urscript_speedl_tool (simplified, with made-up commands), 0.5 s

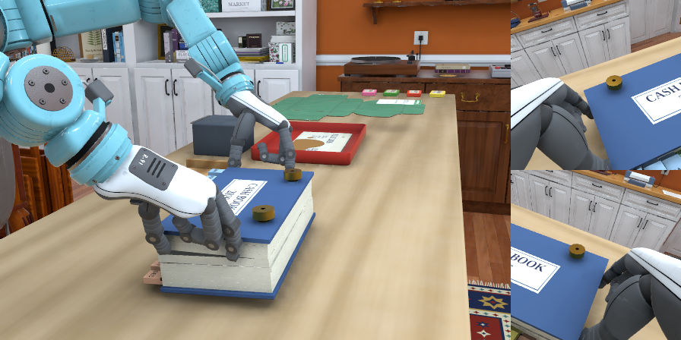R -70 238 548, 12 89 45, 95 3 -30, 41, tips 8 10 124, 12 89 125, 6 44 72. L 2 235 801, -13 90 -43, -97 -3 24, 43, tips 8 -8 124, 12 -88 125, 6 -44 73. Base. Camera 309, -1 27 96, 100 2 0

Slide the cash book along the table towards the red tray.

right: speedl(in_tool([0.000, 0.023, 0.000, 0.00, 0.00, 0.00]), a=5)
right: rq_move(148)
right: set_thumb([0.000, 0.000, 0.000])
right: set_index([0.000, 0.000, 0.000])
right: set_middle([0.000, 0.000, 0.000])
left: speedl(in_tool([-0.001, -0.023, -0.001, 0.00, 0.00, 0.02]), a=5)
left: rq_move(143)
left: set_thumb([0.000, 0.000, 0.000])
left: set_index([0.000, 0.000, 0.000])
left: set_middle([0.000, 0.000, 0.000])
set_base([0.000, 0.000, 0.000])
